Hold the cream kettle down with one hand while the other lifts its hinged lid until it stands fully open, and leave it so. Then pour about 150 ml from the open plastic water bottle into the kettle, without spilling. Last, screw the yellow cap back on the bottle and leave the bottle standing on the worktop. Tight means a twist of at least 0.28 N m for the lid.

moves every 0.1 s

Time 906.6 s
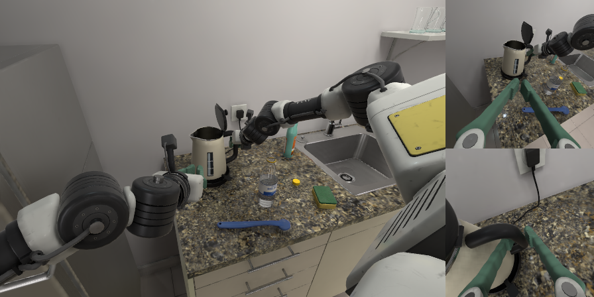C532 R514627466477564574597512520022e580538364 L483593372514543589599501485004e406566260

R500497499498500504500
hold
hold
R500496499
R500496498498500505500
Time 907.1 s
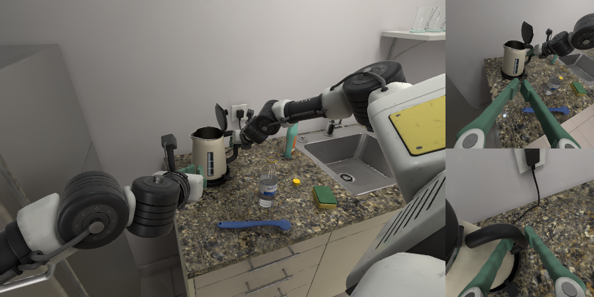C532 R514627465477565573597513520022e580537364 L483593372514543589599501485004e406566259

hold
hold
R499496498499500504500
R500496498
R501496498498500505500
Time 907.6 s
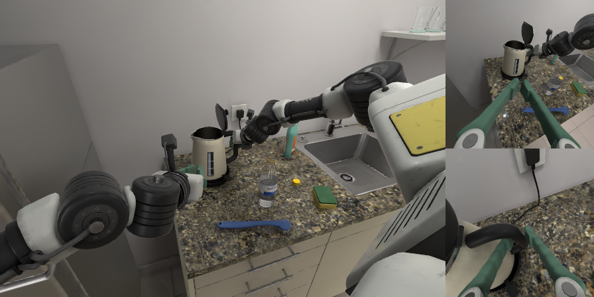C532 R514628465476565572597513520022e580537364 L483593372514543589599501485004e406566259

hold
hold
hold
R499496498499500504524 L501503494500502500507
R499498498501500499500 L502508488500504500526
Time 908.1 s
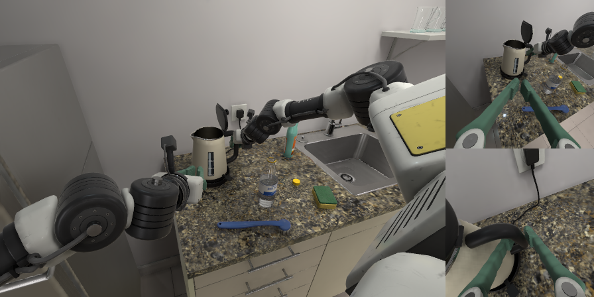C532 R514627465476564573597513520023e580537363 L483594370516543589598501482004e405566259

R500495494503500498500 L503514480500508500500
R505495485501500500519 L504520473500511500540
R509487476500500501500 L505523470500512499539
R511478468500499501500 L507523469500513499540
R514473461500498500500 L507524468500514500533
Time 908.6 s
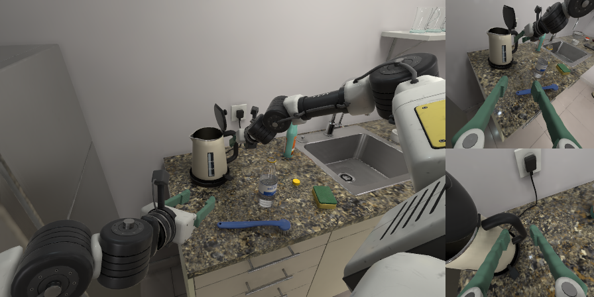C532 R518619454477562575597511521047e590533361 L486606355534543584593500462062e394571250

R516472457501497500504 L506524468500514500538
R516473457501497500500 L505523470500513499500
R517475457501496500503 L505522472500512499517
R518476458501495499500 L504516479500509500500
R521478459502494499508 L503510487499506500500
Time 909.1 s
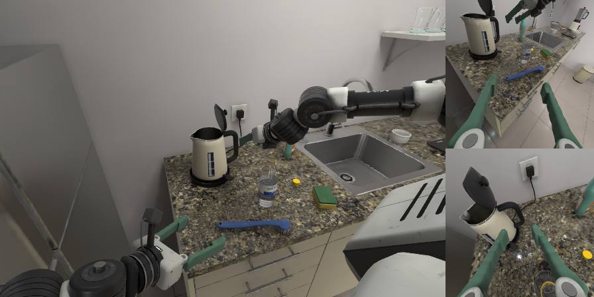C532 R527603430471560575595510529056e616534348 L489617341551542575583500444100e385578240

R522483465503492500500 L501505494
R520490471504490500500
R519494474504489500508
R519496474504488501500 L500499501
R521498473505488501500e529543450
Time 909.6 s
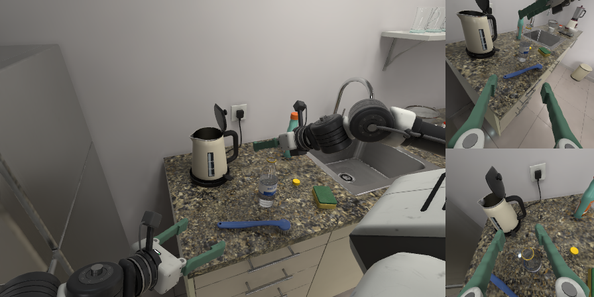C532 R538598414455553572587509548070e639559326 L489617340552543574582499443100e384578239

R522507475505488500509e525531450
R520522479505487500500e520530450
R517536484506487501511
R516547487505488501500
R514548489505489501511
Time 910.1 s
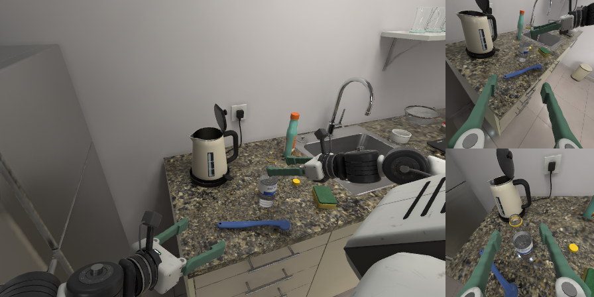C532 R548615404439546564574504568091e648576301 L489617340552543574582499443100e384578239

R513547489505489501500
R511540490504491501505e500511484
R508528493503494500500
R504516496502496500500
R502507499
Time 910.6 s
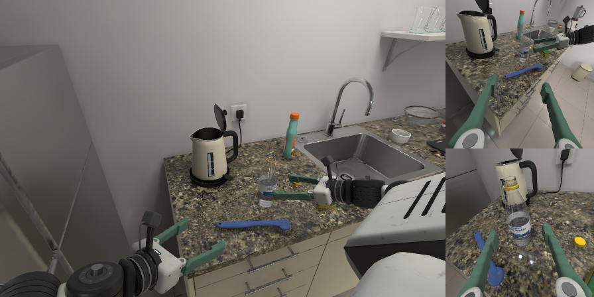C532 R552631400430542559564500577101e648583292 L489618340552543574582499443100e384578239

hold
hold
hold
hold
R497501502
R494503504500500500496
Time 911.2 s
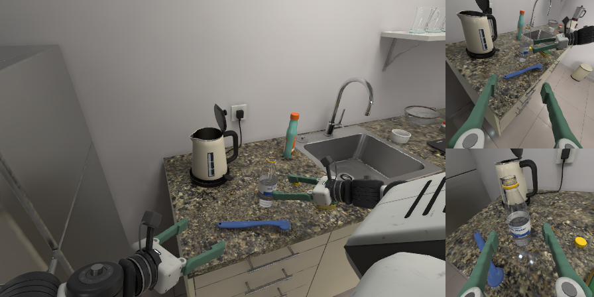C532 R552632401430542558564500577101e647583293 L489617340552543574582499443100e384578239

R490505508
R486507510500500500492
R484508513
R483510513499500499497
R483509512
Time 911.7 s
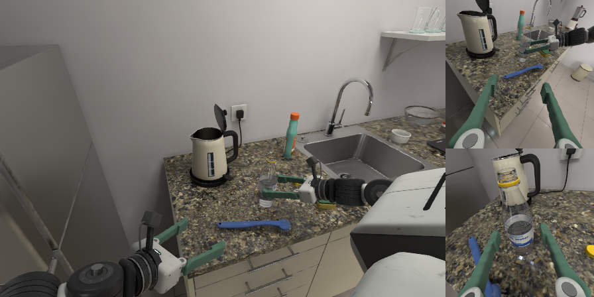C532 R543636407430542558564500577090e643586302 L489617340552543574582499443100e384578239

R485508511
R490506508
R494503505
R497502502
hold
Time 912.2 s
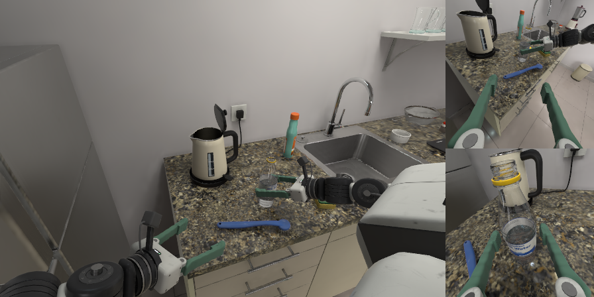C532 R539639410431543558564500577090e640588307 L489617340552543574582499443100e384578239

R500500500
R500500500500500500465
hold
hold
hold
hold
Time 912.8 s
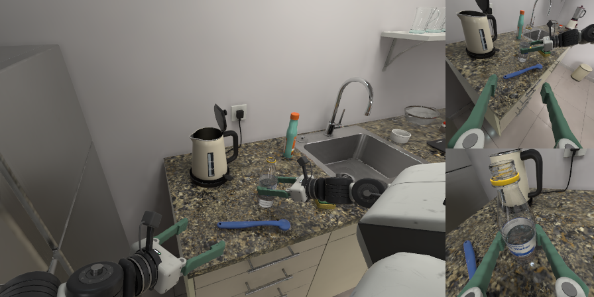C532 R539639410430543558564500577061e640588307 L489617340552543574582499443100e384578239

hold
hold
hold
hold
hold
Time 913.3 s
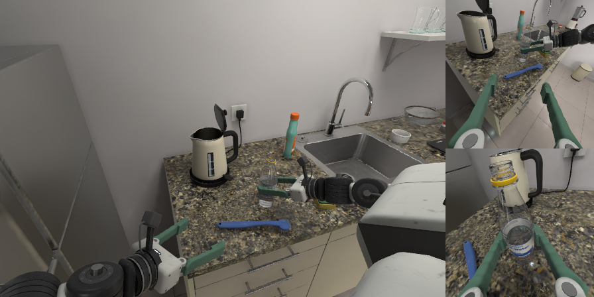C532 R539639410431543558564500577056e640588307 L489617340552543574582499443100e384578239

hold
R500500500500500500496
hold
hold
hold
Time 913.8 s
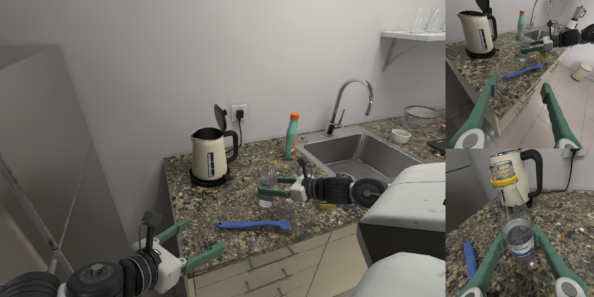C532 R539639410431543558564500577056e640588307 L489617340552543574582499443100e384578239

hold
hold
R500495500
R500488500
R499477502501501501500e505489502
R497469502500501501500e505486504
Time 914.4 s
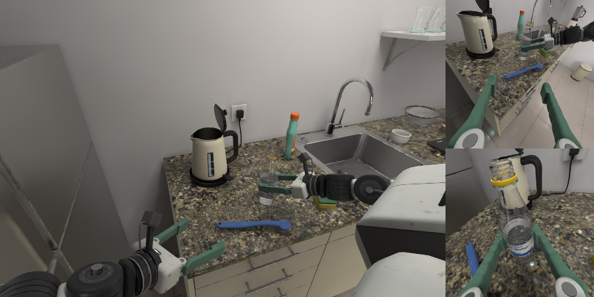C532 R539634410431542558565500576055e641585307 L489617340552543574582499443100e384578239

R491469503498499501500e501486511
R482472504495498503500e497486519
R470479505492497505500e491485529
R461484506490496506500e486482536
R466488505491497505500e486478534
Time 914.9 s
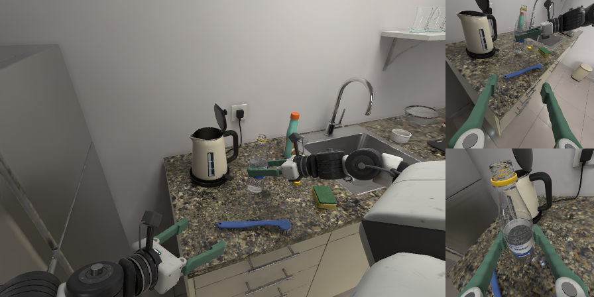C532 R529621412426543552562511578055e638576320 L489617340552543574582499443100e384578239

R474492503492497504500e489479526
R478494502493497503500e489486521
R480493503494498503500e488492518
R480493503494498503500e488499515
R480493503495498503500e486509512
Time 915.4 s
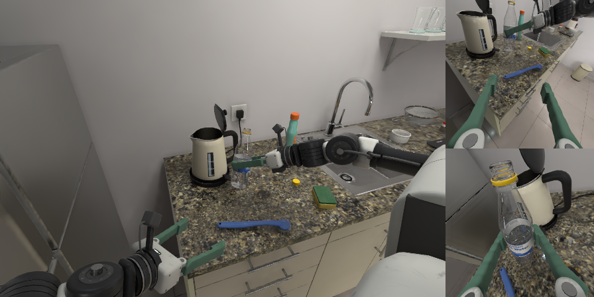C532 R513617415421545541556528578055e631570332 L489617340552543574582499443100e384578239

R480494502494498503500e484520509
R480493502494498504500e482521509
R478493502494498504500
R473491504493497504500
R471491504491497504500
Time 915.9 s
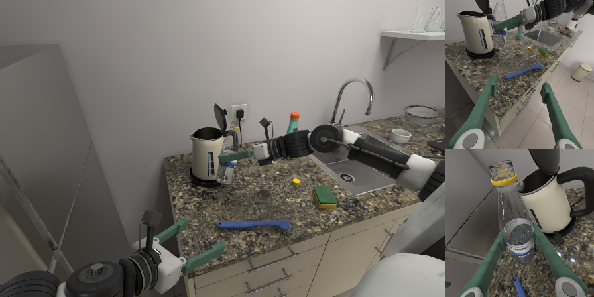C532 R501613416416544532550541576055e620580338 L489617340552543574582499443100e384578239

R467490504491497505500
R463488505490497506500
R460487505488496506500
R458486505488495506500
R459487505488496507500
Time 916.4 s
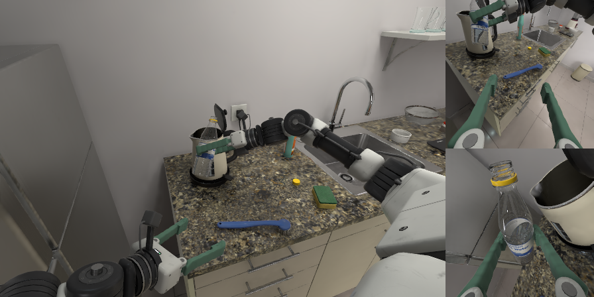C532 R482608418410540518540559570055e598586349 L489617340552543574582499443100e384578239

R467489505487497507500
R478492503487498506500
R490495501487499505500
R499498500487500505500
R501498500487500505500
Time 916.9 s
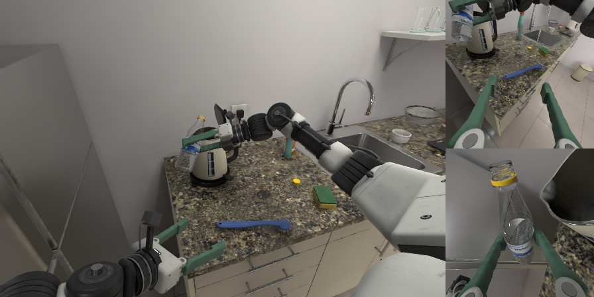C532 R469604420405531503528581552055e583585355 L489617340552543574582499443100e384578239

R501498499486500505500
R500497499486500505500
R500497499487500505500
R500496499487500505500
R500496498489500504500
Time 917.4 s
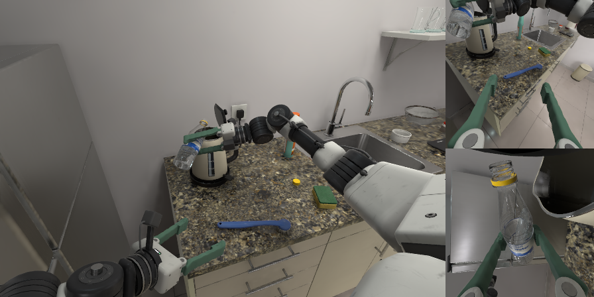C532 R470603420403523497521593531055e578585356 L489617340552543574582499443100e384578239

R499497498492500503500
R499498499495500502500
hold
hold
hold
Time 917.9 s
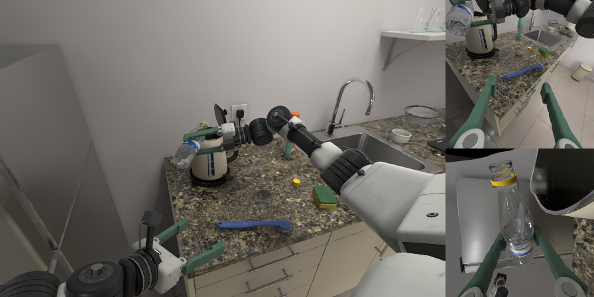C532 R469602419402518494517596521055e577585356 L489617340552543574582499443100e384578239

R500496499495500502500
R500494498491500503500
R499493497490500504500
R499493497489500504500
R500493498489500504500
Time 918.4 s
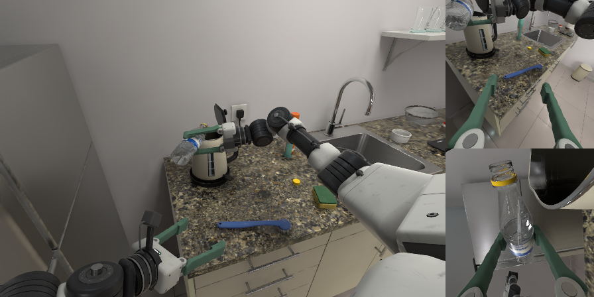C532 R469599418401512492512599506055e575586356 L489617340552543574582499443100e384578239

R500492499491500504500
R500495500494500502500
R500497500497500501500
hold
R500499500
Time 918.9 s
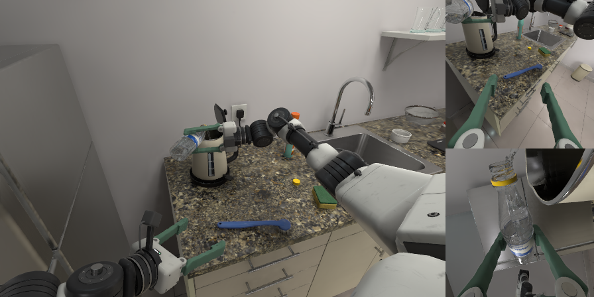C532 R469597418401508491508600496055e574586356 L489617340552543574582499443100e384578239

R500498500499500501500
hold
R500499499499500500500
R500498500499500500500
R500498500499500500500
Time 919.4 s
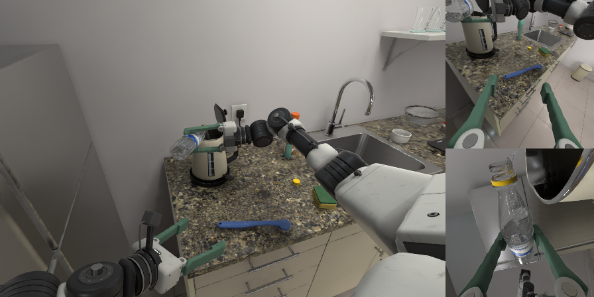C532 R469596418401507491507600494055e574586356 L489617340552543574582499443100e384578239

R500498500499500500500
R500498499499500501500
R500498500499500501500
R500498500499500500500
R500498500499500500500
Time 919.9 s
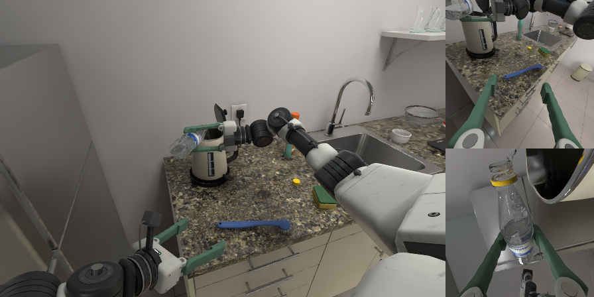C532 R469595418401506491506599492055e573586356 L489617340552543574582499443100e384578239

R500499499
R500498499499500501500
R500498500
R500498500499500500500
R500498500498500500500
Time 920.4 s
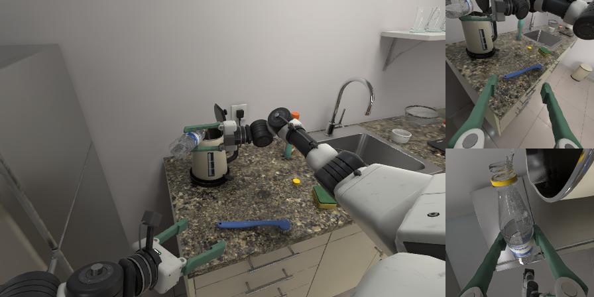C532 R469595418401505491506599491055e573586356 L489617340552543574582499443100e384578239

R500498500
R500498500499500501500
R500498500
R500499500499500500500
R500498500499500500500
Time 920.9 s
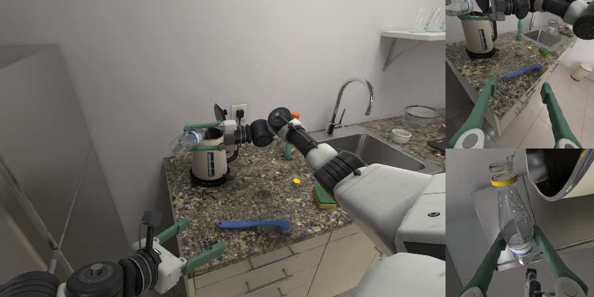C532 R469594418400504491505599488055e573586356 L489617340552543574582499443100e384578239

R500498500499500501500
R500498500499500501500
R500499500499500500500
hold
R500503500503500499500
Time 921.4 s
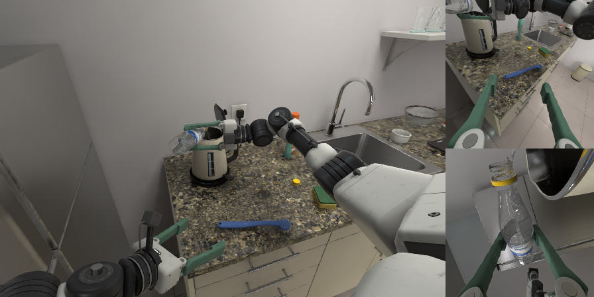C532 R469593418400503491504599486055e573586356 L489617340552543574582499443100e384578239

R500508499507500498500
R500511499511500496500
R500513500514500494500
R501511502516500494500
R502510502516500494500
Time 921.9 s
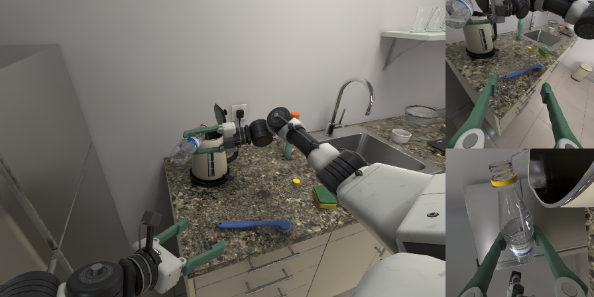C532 R469599419401513493512599508055e575586356 L489617340552543574582499443100e384578239

R501508502515500494500
R501507503515500494500
R501506503515500494500
R501505503515500495500
R501503502515500495500
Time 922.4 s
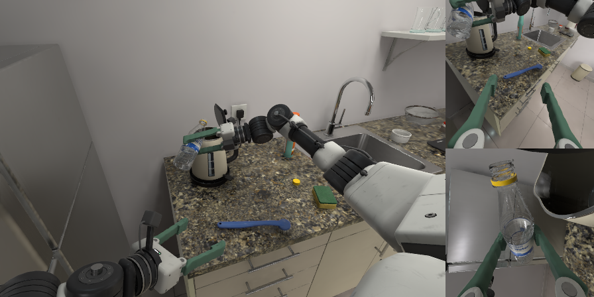C532 R470603420403525498522590537055e579585356 L489617340552543574582499443100e384578239

R501502501515500494500
R501500499515500494500
R500499499515500495500
R500498500512500496500
R500498500508500497500
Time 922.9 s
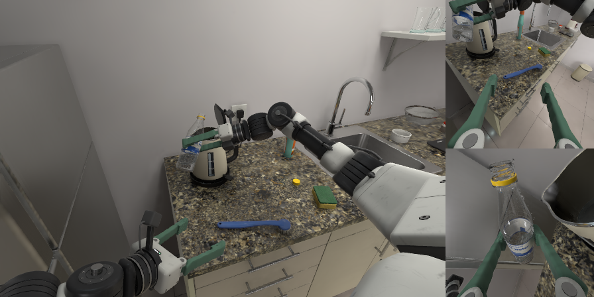C532 R470603420406534506531574560055e585585354 L489617340552543574582499443100e384578239

R500499500504500498500
hold
hold
hold
hold
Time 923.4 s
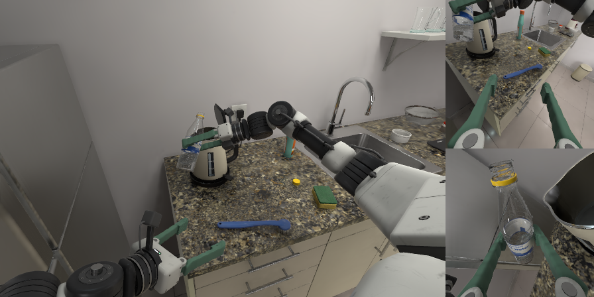C532 R470603420407536508532571563055e585585354 L489617340552543574582499443100e384578239

hold
hold
hold
hold
R500499500501500500500
